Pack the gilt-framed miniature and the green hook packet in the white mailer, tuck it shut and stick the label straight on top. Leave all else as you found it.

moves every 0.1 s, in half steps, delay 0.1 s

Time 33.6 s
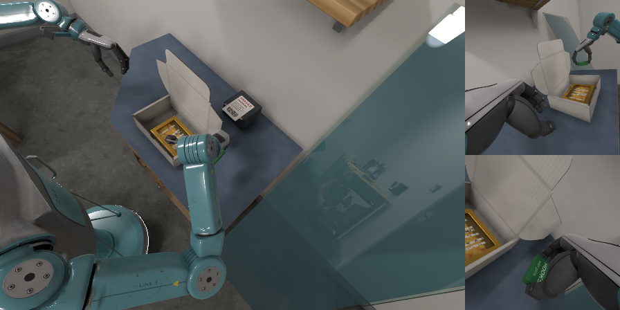C562 R505652328501600501560499580055t516510624i521580625m504581625e505641247 L420647400530585457405523479030t515475624i521431625m504431625e316620391

R394502544499508502500e493482573
R403500575499506502500e495454593
R408500593499506502500e486442606
R410500600500506503500e472444613
R410500600502508501500e454462613
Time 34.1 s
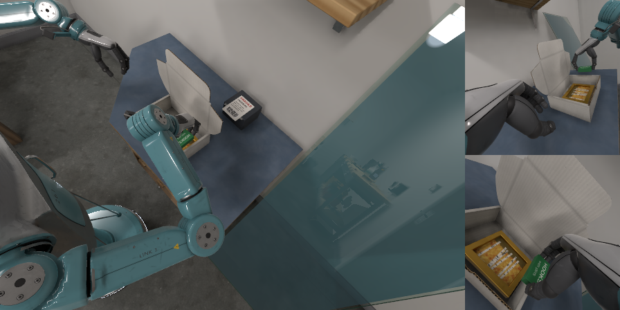C562 R479652347500600499565500576055t516510624i521580625m504581625e502631272 L420647400530585457405523479030t515475624i521431625m504431625e316620391

R412500598502508501500e442460608
R411500595502506501500e439438597
R422500586503504500500e443430580 L500500500
R436498572503504500500e443452564
R455500551502504501500e454478545
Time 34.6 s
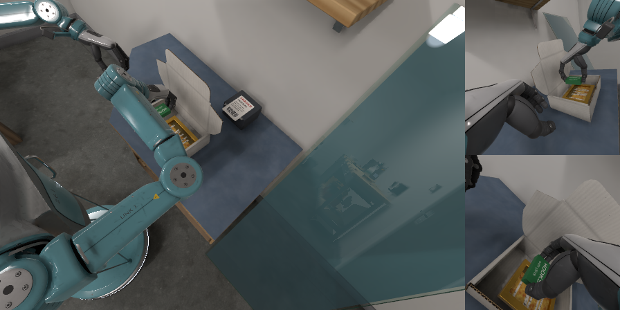C562 R460652369501600500570500572055t516510624i521580625m504581625e489619293 L420647400530585457405523479030t515475624i521431625m504431625e316620391

R471500531e471484525
R488500514t500513499m500497500
hold
hold
hold
